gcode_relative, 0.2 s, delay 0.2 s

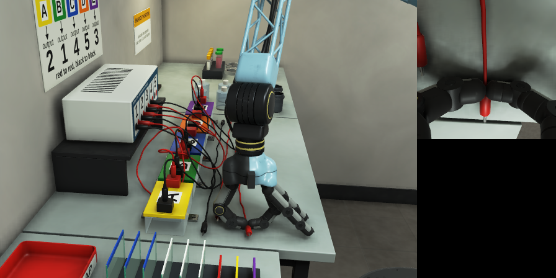R 472 482 3, -7 8 -99, -91 -42 3, 0, tips 0 -13 156, 30 125 157, 0 8 158, -30 124 157. Base. Camera 214 1235 550, 39 -83 -39, -90 -44 2

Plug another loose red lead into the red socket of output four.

G91 G1 X17.1 Y-18.5 Z41.5 A0.4 B0.1 C-4.4 S0.0
